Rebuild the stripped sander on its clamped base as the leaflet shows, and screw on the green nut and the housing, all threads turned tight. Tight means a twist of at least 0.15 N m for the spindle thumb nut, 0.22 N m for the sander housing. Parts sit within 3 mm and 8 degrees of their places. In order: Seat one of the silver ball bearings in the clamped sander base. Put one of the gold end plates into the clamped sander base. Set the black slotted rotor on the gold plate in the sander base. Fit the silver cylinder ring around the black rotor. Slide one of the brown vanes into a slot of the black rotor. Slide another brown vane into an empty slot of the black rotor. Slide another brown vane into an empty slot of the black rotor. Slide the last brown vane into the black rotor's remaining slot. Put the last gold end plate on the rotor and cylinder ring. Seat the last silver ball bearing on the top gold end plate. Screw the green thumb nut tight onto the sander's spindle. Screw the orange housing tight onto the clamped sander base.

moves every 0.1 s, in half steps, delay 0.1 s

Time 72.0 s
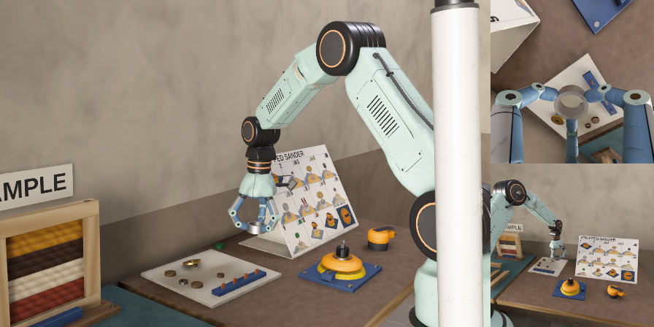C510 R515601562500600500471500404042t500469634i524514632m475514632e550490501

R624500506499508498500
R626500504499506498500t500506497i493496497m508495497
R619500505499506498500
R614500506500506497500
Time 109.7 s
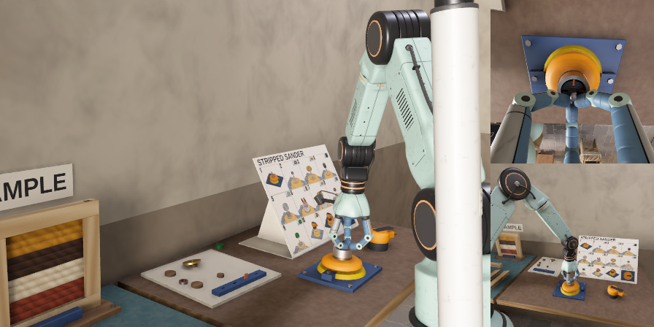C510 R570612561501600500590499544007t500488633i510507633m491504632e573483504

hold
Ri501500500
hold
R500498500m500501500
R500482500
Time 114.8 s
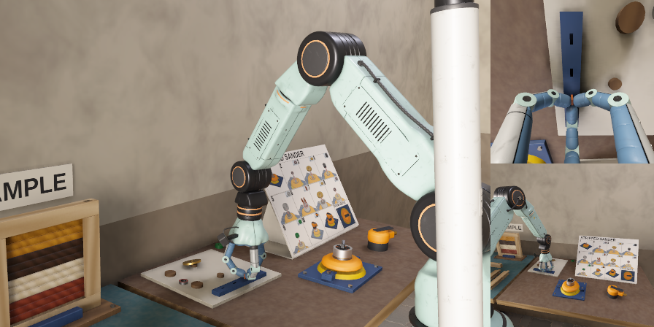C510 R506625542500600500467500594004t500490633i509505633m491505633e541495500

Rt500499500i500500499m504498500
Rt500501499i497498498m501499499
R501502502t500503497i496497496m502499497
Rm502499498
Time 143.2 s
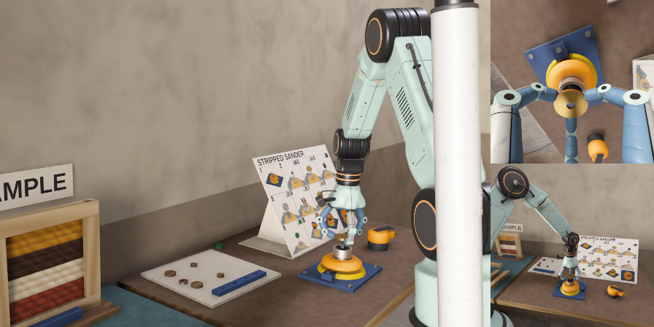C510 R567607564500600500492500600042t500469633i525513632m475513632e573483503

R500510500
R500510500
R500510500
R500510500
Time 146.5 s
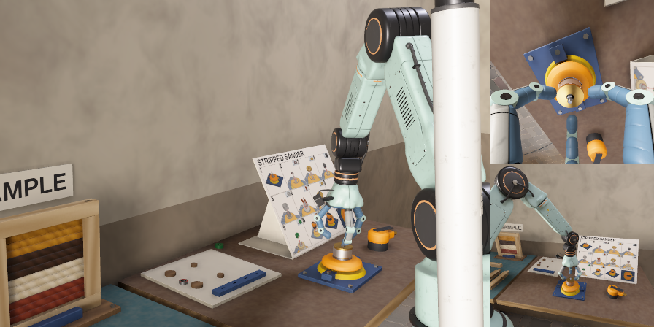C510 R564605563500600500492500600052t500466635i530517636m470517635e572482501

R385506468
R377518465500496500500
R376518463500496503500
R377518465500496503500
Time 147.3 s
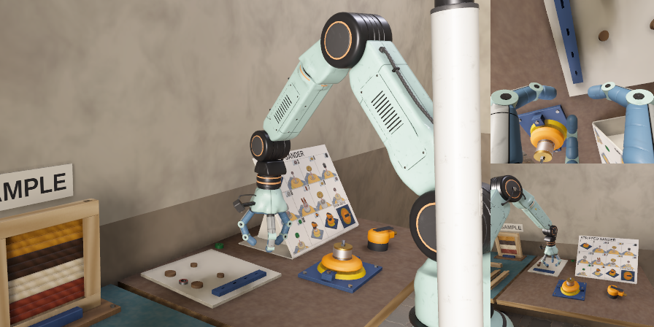C510 R514608549501600500487500599052t500466635i530517636m470517635e550487496

R378520466500496503500
R385524468
R395526471501498502500
R409526475
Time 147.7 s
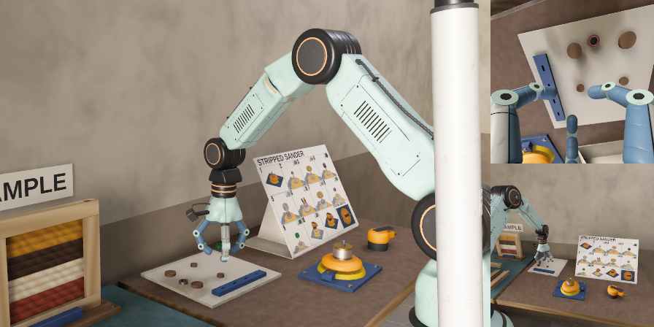C510 R488613542501600500484500599052t500466635i530517636m470517635e537495496

R425524479498498501500
R445520484
R463516490
R481508495
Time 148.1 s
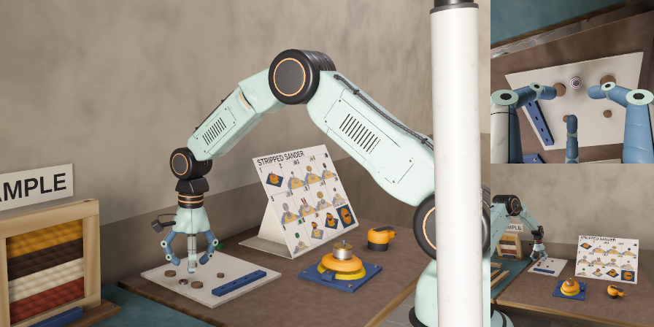C510 R471618537501600500483501599052t500466635i530517636m470517635e527504495

hold
R500500500
hold
hold
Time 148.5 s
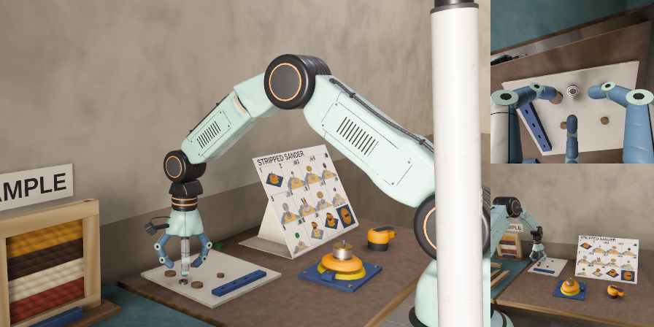C510 R468619537500600500483500599052t500466635i530517636m470517635e525506495

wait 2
R498512501t500507497i494497497m506497497
R497526503t500501499i498500499m502499499
R498536501t500503499i495498499m504498499
R500536500t500507499i498499499m505497499
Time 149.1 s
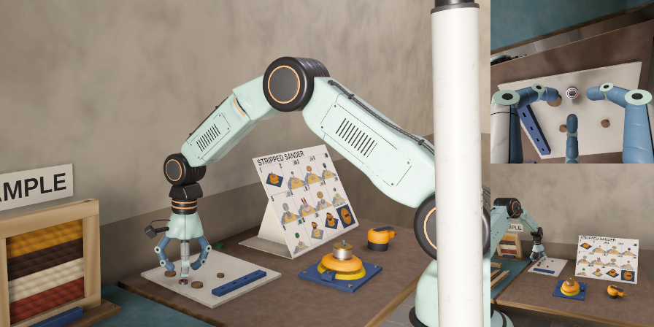C510 R468622537500600500483500599045t500470634i527515634m474515634e525508496

R500528500501500502500i497498499m506497499
R500520500t500499499i500500498m504498498
Rt500502498i493496497m507496497
Rt500501499i498499499m501499499
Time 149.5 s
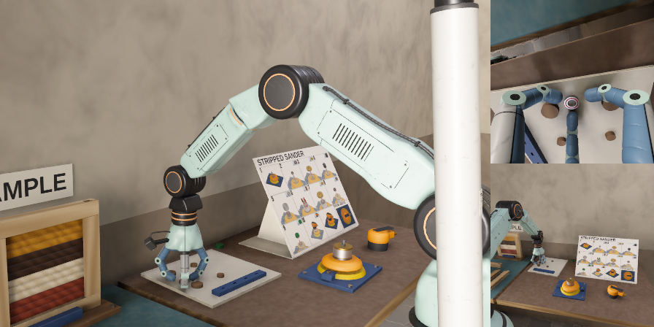C510 R468628537500600500483500599036t500475633i525514633m478513633e523511497

Rt500505499i495497498m503498498
Rt500505498i495497497m505497497
R500500500t500506498i493496497m506496497
Rm505497498
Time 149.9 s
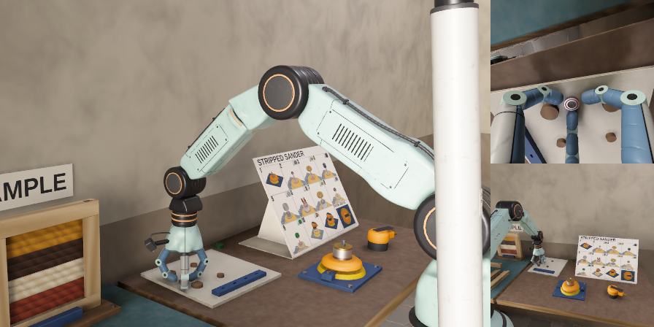C510 R468628537500600500483500599027t500478631i520511630m482510630e523511497

Rt500497502i503502503m495503503
R500502500t500495503m494504504
hold
R500502500
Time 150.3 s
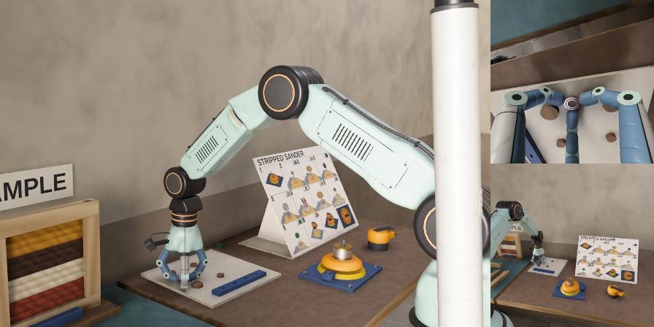C510 R468629537500600500483500599026t500479631i519511631m482510631e523511497

Ri501501501m498501501
Rm497501501
Rt500498502m497502502
Rt500504501i497498501m502499501
Rm503498501
Ri496498501m504498501
R500506500t500504500i496498500m504498500
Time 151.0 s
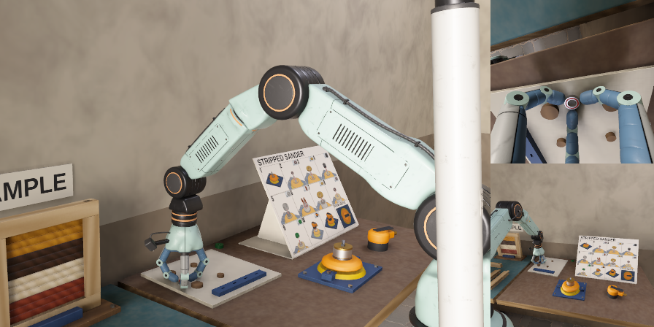C510 R468628537500600500483500599024t500481632i518510633m482510632e523511497

Ri496498500m504498500
Rt500504500i495498500m504498500
R500504500i496497500m504498500
Rt500501499i497498498m503498498
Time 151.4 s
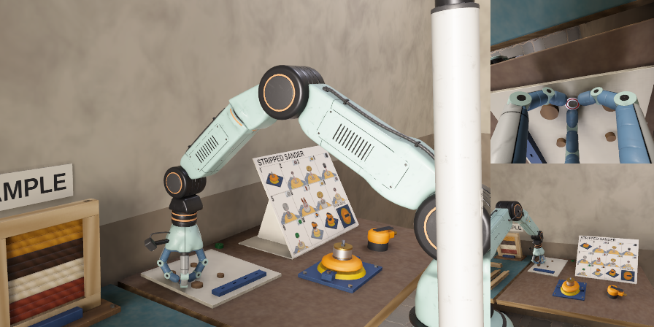C510 R468628537500600500483500599018t500484633i515509633m485509633e523511497

Rt500505496i492495494m508495494
Rt500509493i486492489m514492489
Rt500510493i485491489m515492489
Rm514492490
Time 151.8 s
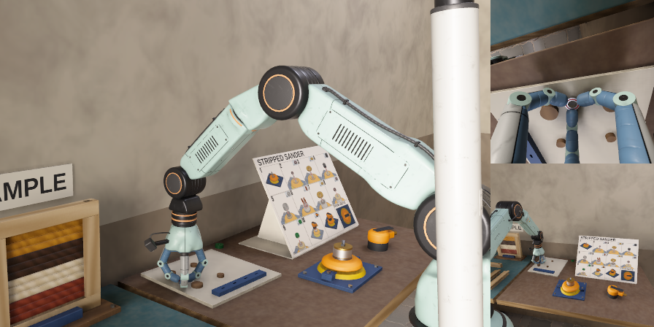C510 R468628537500600500483500599016t500484631i514508632m486508631e523511497

hold
hold
R502480499
R503456500
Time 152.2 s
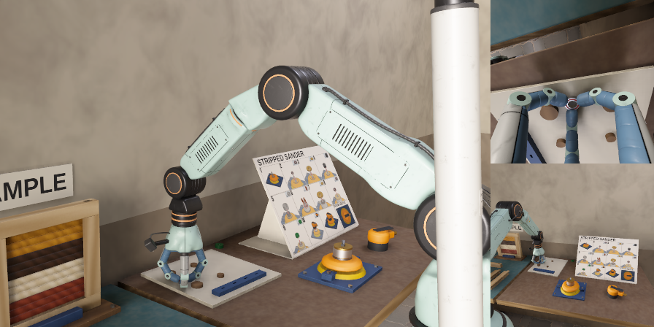C510 R468628537500600500483500599016t500484632i514508632m486507632e523511497

R507430502
R517414504
R544410513
R576422520
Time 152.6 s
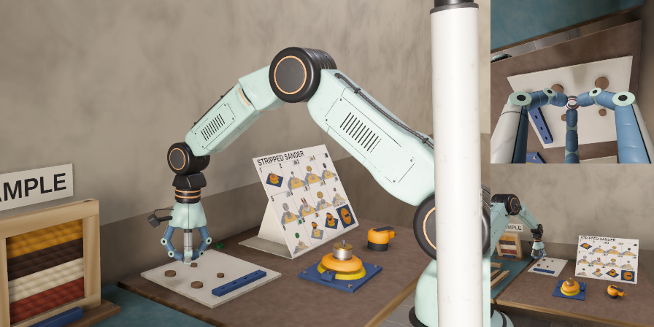C510 R471612538499600500483500599016t500484632i514508632m486507632e528503494

R601452528
R615478532
R619494534
R619500534
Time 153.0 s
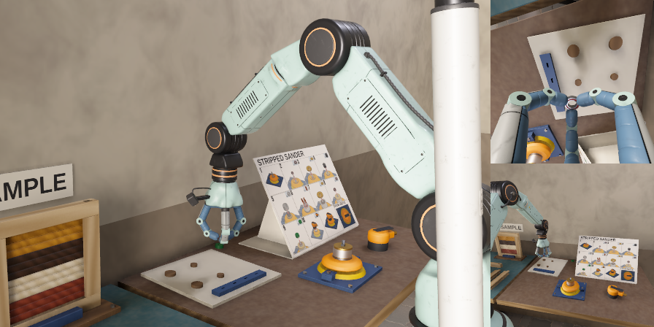C510 R493603544499600500483500599016t500484632i514508632m486507632e541490493

R619500534500500497500
R619500534
R619500534
R619500534
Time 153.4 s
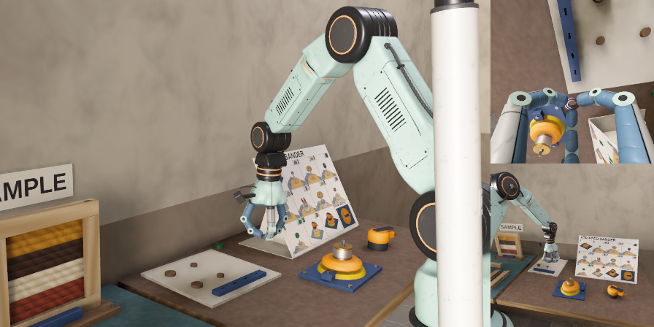C510 R520603551499600500483500599016t500484632i514508632m486507632e553484494

R619500534
R618500532
R614500530
R605502529
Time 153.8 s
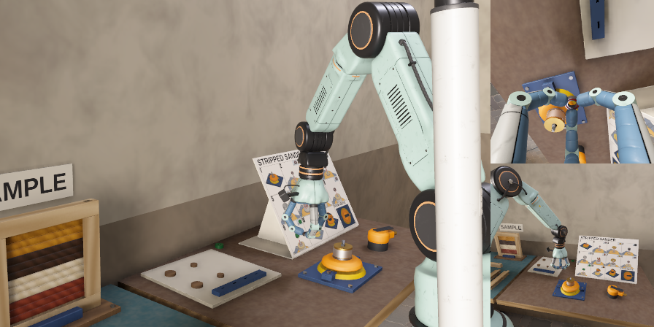C510 R546603558499600500483500599016t500484632i514508632m486507632e564481496

R589502525i487491489m515493489
R573502519
R551508515
R532514510
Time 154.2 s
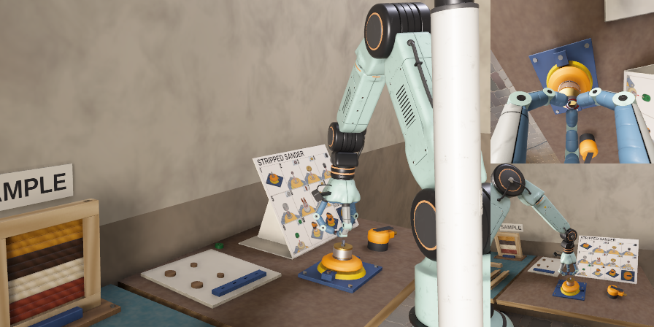C510 R564603562499600500483500599016t500484632i514508632m486507632e572481499

R515512506
R504504502
hold
hold
hold
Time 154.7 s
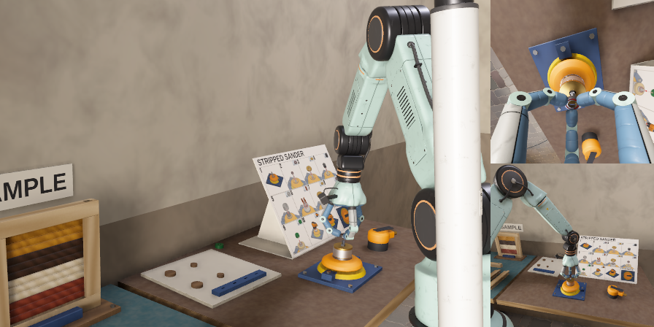C510 R567605563500600500483500599016t500484632i514508632m486507632e573482501

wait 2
R500502500t500515490i481487483m521490483
R497508500498500501500t500516488i479486480m523489480
R497510500t500517487
R500510500498500501500i478486479
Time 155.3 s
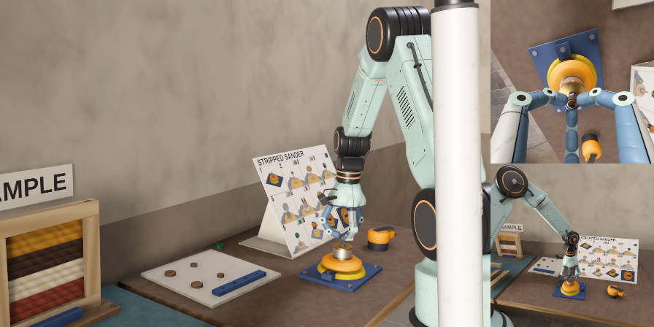C510 R567606563499600499483501599016t500484632i514508632m486508632e573482502

R500510500
R500510500
R500510500
R500512500
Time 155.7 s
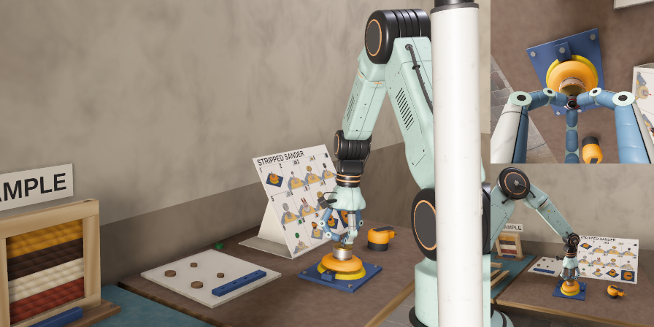C510 R567608563499600499483501599016t500484632i514508632m486508632e573483503

R500508500
R500504500
hold
hold
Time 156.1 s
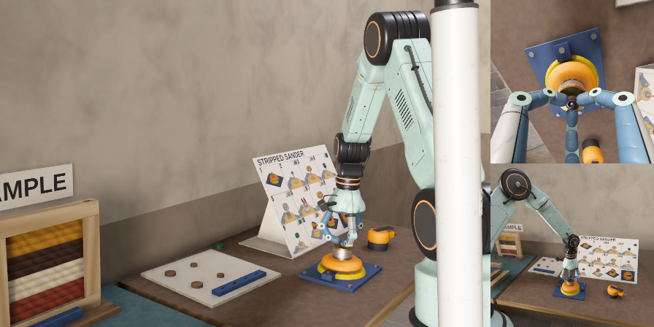C510 R567610563499600499483501599016t500484632i514508632m486508632e572484504

hold
R500502500
R500504500
R500506500
hold
R500506500
R500508500
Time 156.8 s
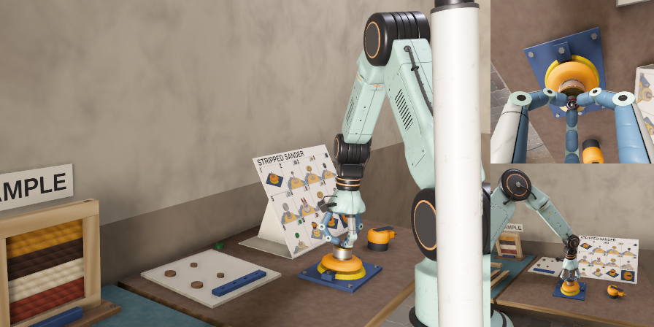C510 R567610563499600499483501599016t500484632i514508632m486508631e572484505

R500510500
R500512500
R500514500
R500516500
R500518500i477487480m523487480
R500520500
hold
R500522500
R500524500
R498520501i479487483
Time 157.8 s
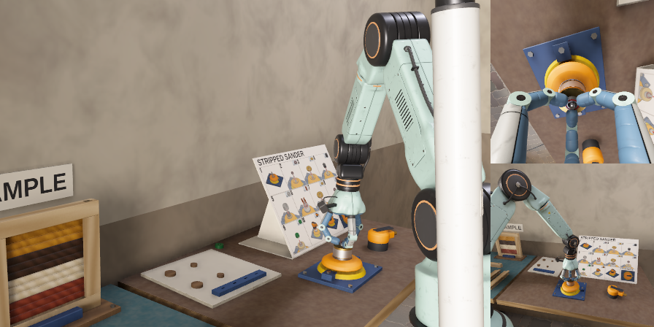C510 R567611563499600500483500599015t500484631i512508630m486508631e572484505

hold
R500518500
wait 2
R500510500t500508495i489493493m512493492
R500504500t500500499i499499500m501499500
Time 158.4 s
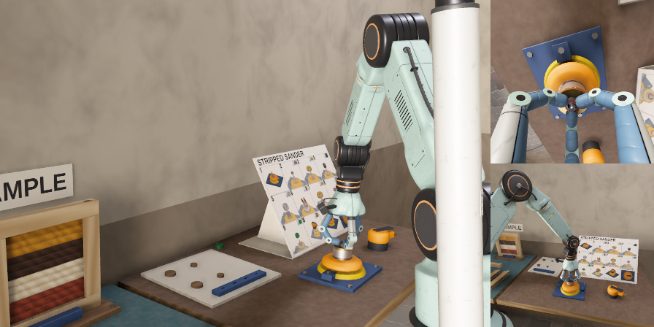C510 R567612563499600499483501599014t500485630i512507628m486507630e572485505

R500502500t500498500i501501500m499501500
Rt500496500i502502500m497502500
R500498500t500496500i502502500
R500492500i502501500m498502500
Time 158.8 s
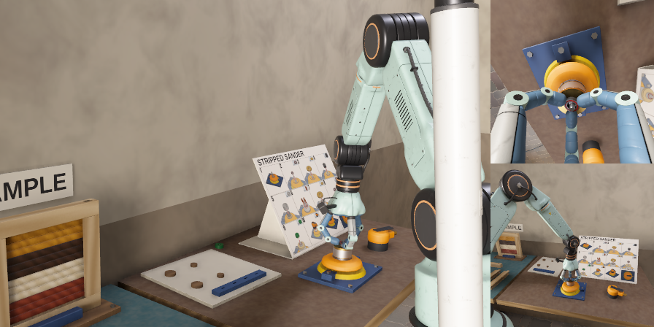C510 R567611563499600499483501599020t500481630i515509629m484508630e572485505

R500490500502500499500t500499500m499501500
R500490500t500499501i503501502m498502501
R500494500500500497500t500498502i503502503
Ri503502503m498502502
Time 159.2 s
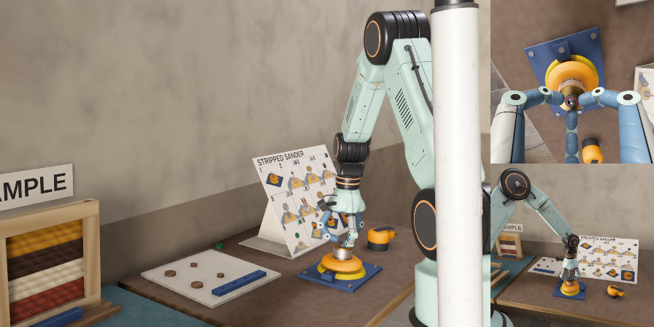C510 R567609564500600500483500599025t500479631i517510630m482510631e572484504

R500500500i503501502
Ri502501501m498501501
Rt500499500
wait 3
R502502499517500514500t500499500i502501500m499501500
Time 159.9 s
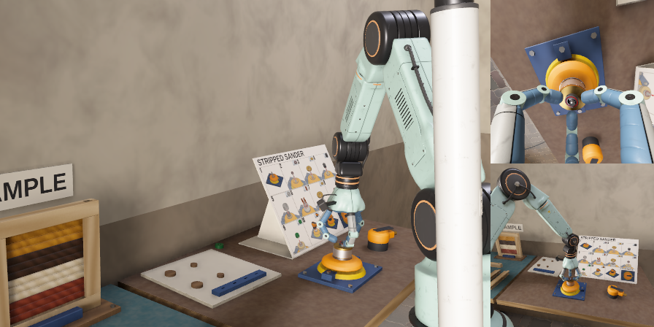C510 R567609564501600500483501599031t500476632i520511632m479511632e572483504

R503502497530500524500
R507504496523500518500i501501500
R503510500509500508500
R500510503
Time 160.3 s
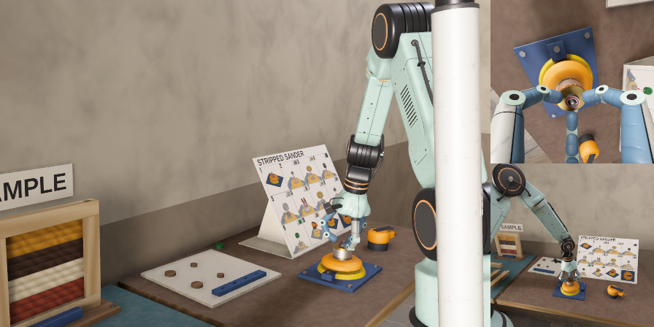C510 R567610563489598514484485597033t500476632i522512632m479512632e575480500

Rt500499501
R498504501t500499502
hold
Rt500503502i496497500m504498500
hold
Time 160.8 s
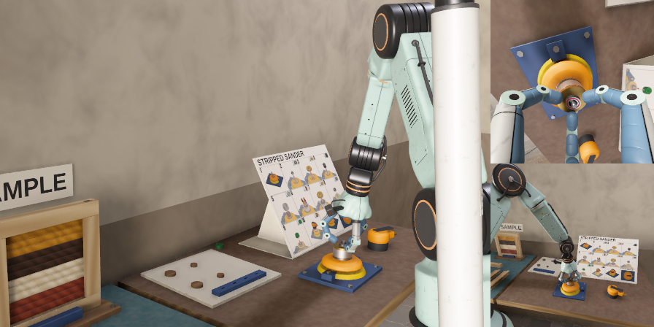C510 R567610563488598515484483597033t500476631i521513632m479512633e575480500

Rm504498500
Rt500503501i496498500m504498500
Ri496498500m504498500
Rt500502501i496498500m504497500
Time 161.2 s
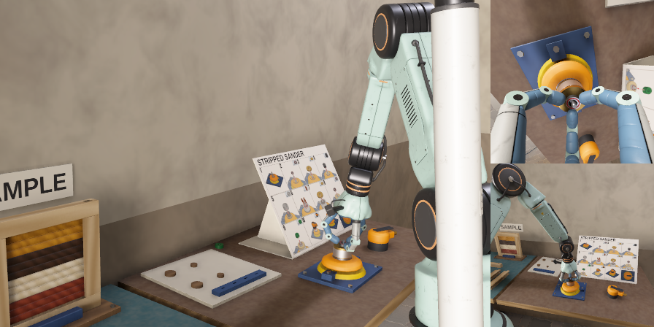C510 R567610563488598515484483597023t500480631i517509633m483510633e575480500

Rt500502501i500501500m504497500
Rt500503502i501501500m504497500
Rm500501500
Rt500499500i495497497m504498497
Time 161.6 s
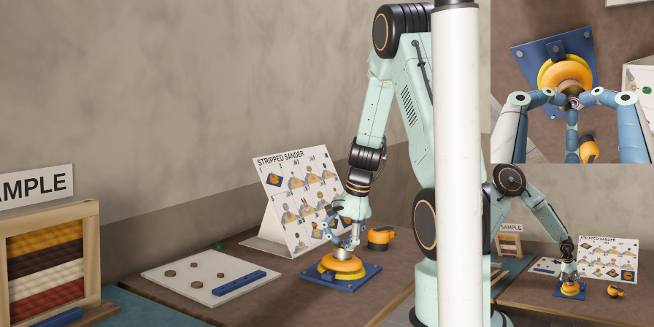C510 R567610564488598515484483597018t500484631i517510633m486508633e575480500

Rt500504497i487492492m511494492
Rt500509494i482489487m517490487
Rt500510494i483490487m516491487
R497502500495500497500
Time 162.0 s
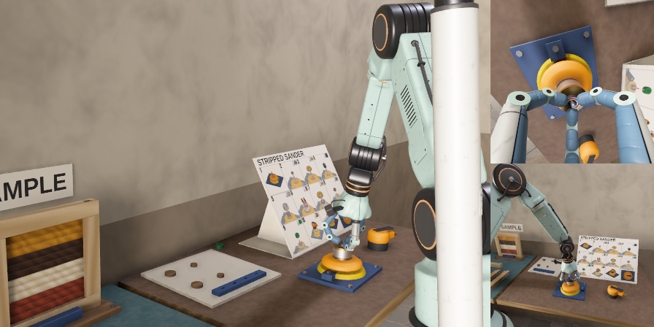C510 R567611564488598515484483597016t500483631i515508632m487507632e575481500

R497500500490500491500m516491487
R496500501485500489500i483491488
R497500500485500489500t500511493
R497500500485500489500
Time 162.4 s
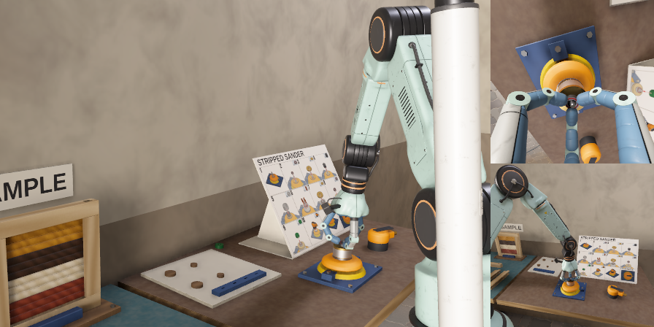C510 R567610564494600507483492598016t500483631i514508632m487507632e574482502

R497498500485500489500
hold
R499500498497500497500
hold
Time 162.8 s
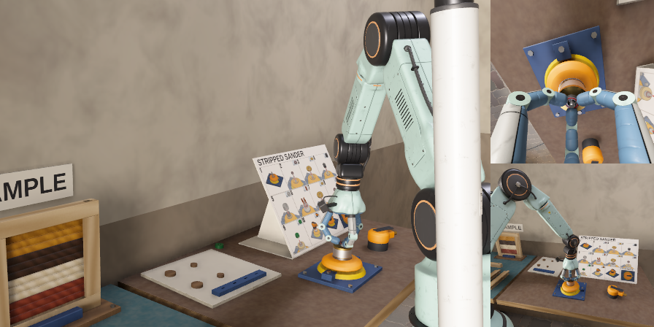C510 R567610564500600500483500599016t500483632i514508632m487507632e572484504

hold
R499488498
R499476498
R500478500
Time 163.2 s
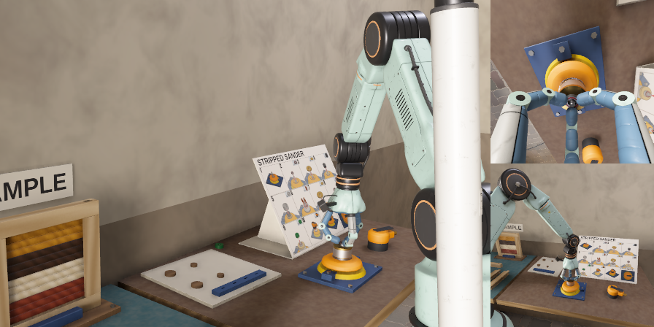C510 R567609564500600500483500599015t500484632i514508632m487507633e572484504

hold
hold
hold
Rt500511491i485491488m517490485
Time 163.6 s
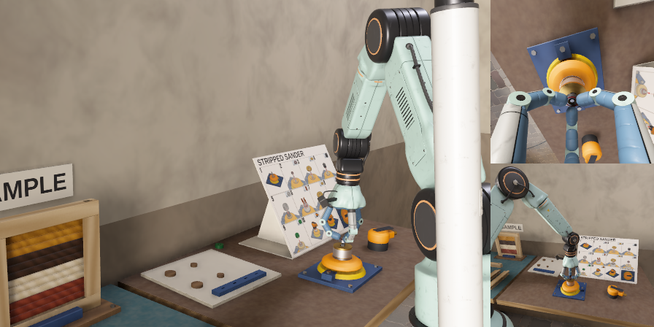C510 R567607564500600500483500599015t500484632i514508632m487507633e573483502

hold
hold
R500500500502500496500t500515487i480488482m523487478
R500500500505500493500t500516487i479487481m524487477
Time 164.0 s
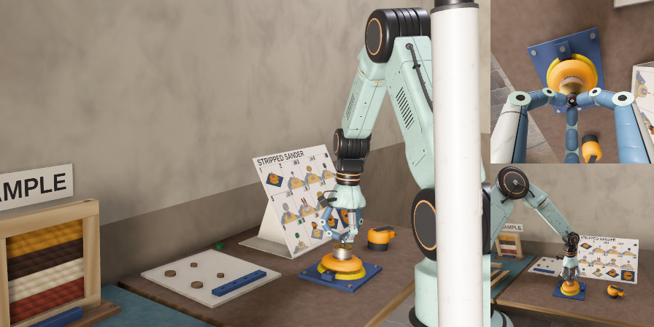C510 R567607564500600500483500599015t500484631i514508632m487507633e573483503

R497502500506500492500i478487480m524486476
R497504500
R500506500
R503508500
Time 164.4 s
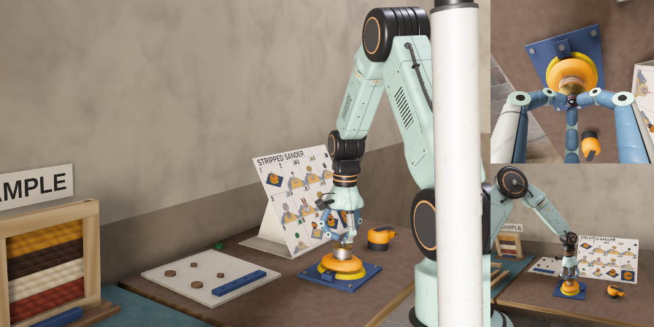C510 R567608564505600503483498599015t500484631i514508632m487507633e571482502

R502506499
R500502500
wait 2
R500502500
R500504500
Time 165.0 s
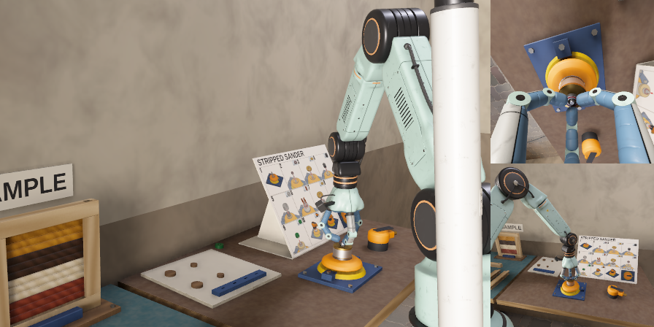C510 R567608564505600503483498599015t500484631i514508632m487507633e571483502

R500506500
hold
R500508500
hold
R500510500t500517486i479487481
R500512500
R500514500
R500516500
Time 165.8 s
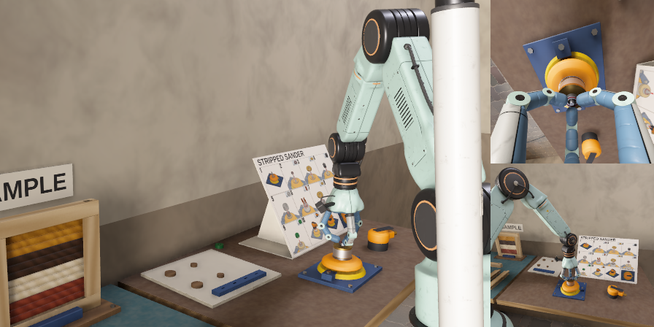C510 R567609564505600503483498598015t500484631i514508632m487507633e571483503

R500518500
R500520500t500516489i477487479m524487477
R500522500
R499524498
R499526498
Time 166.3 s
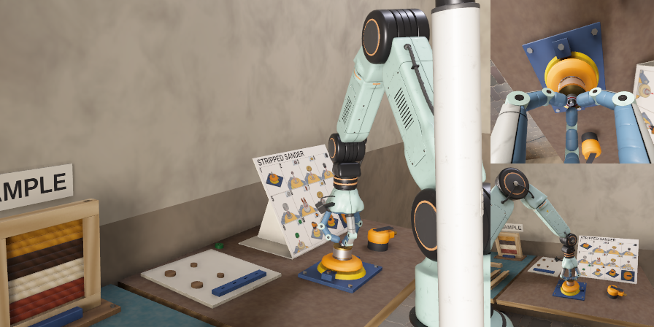C510 R567609564505600504483497598016t500483630i514508631m486507632e571483503

R500526500
R500524500
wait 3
R500524500
hold
R500524500
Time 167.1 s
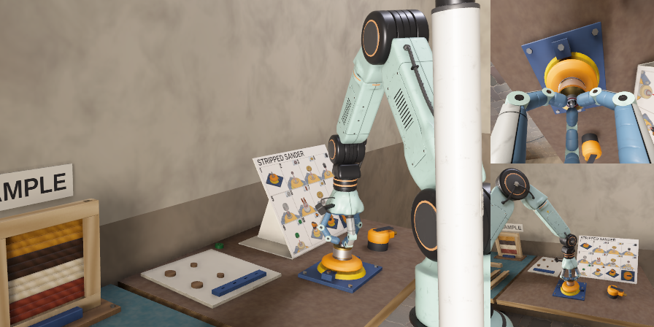C510 R567610564505600503483497598016t500484629i514508631m486508632e571484503

hold
R500526500
hold
R500526500
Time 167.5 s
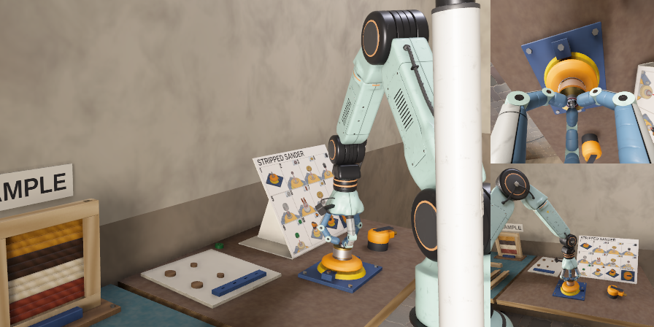C510 R567610564505600504483497598016t500484629i514508631m486508632e571484503

R500528500
hold
R500528500
hold
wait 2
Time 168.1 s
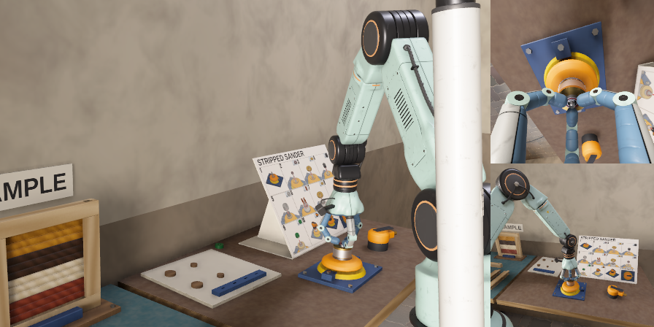C510 R567610564505600504483497598016t500484629i514508631m486508631e571484504

hold
R500516500t500508496i487492492m514492491
R500506500t500501500i499500500m501500500
R500504500t500498500i501501500m499501500
R500504500t500495500i504502500m496502500
R500502500t500488502i511506500m488507500
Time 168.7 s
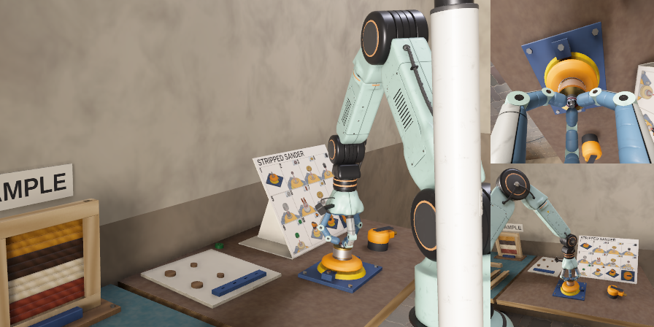C510 R567610564505600503483498599016t500483630i514508631m486507632e571484503

R500494500t500486507i521512512m477514511
R499476498t500475515i525514514m472517514
R492460496500498500500t500470515i527515513m476514512
R461458491500492500500t500476509m483510505
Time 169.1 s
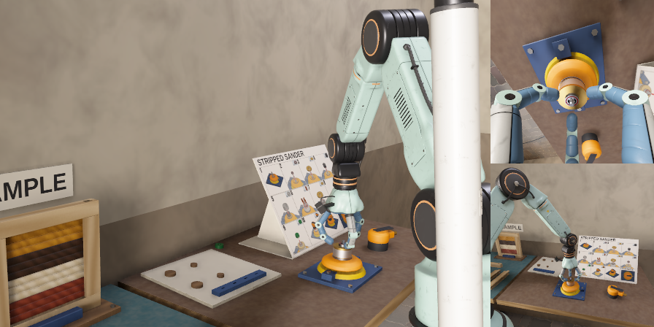C510 R567608564505600503483498599057t500467637i532519641m466519641e571483502

R425466485498482501500i510506502
R397482482497466503500t500495500
R381496482497452503500
R373506491497446503500
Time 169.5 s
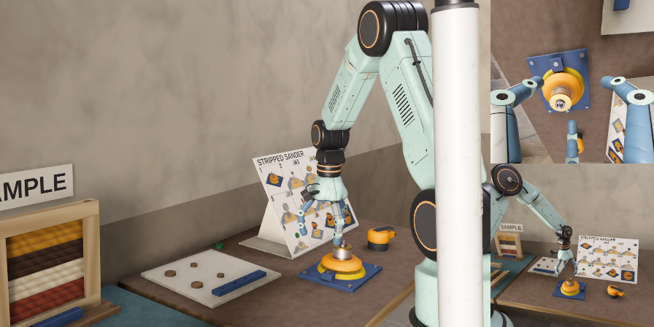C510 R553601561504600503469498595098t500443647i550529647m450529646e567480497

R373512507495442504500
R377522527497442505500
R387530545497442505500
R395536561497442505500
